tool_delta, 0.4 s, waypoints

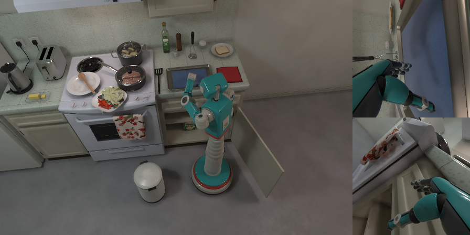R 3 1580 1305, -40 91 14, -85 -42 31, 63, tips 10 -8 81, 14 70 82, 3 70 83, -8 70 80, -19 69 68. L 43 1400 1470, -40 88 25, -50 3 -87, 63, tips 10 8 81, 14 -69 82, 3 -70 83, -8 -70 80, -19 -69 68. Camera 2346, -4 79 61, 100 5 0

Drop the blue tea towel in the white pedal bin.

R501499500t500500500i500500500m500500500r500500500l500500500 L511492526500500500500t500500500
